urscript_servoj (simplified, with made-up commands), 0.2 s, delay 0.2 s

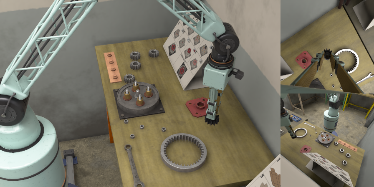R joints 98 34 98 0 47 32, -82 -776 949, 0 -1 -100, -77 64 0, 27. Torso joints 30. Camera -1043 -289 1938, 74 -15 -65, -21 -98 -1
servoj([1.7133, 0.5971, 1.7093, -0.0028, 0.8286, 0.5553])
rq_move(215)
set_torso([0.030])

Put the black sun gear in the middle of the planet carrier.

servoj([1.6281, 0.5022, 1.8642, 0.0035, 0.7758, 0.6530])
rq_move(223)
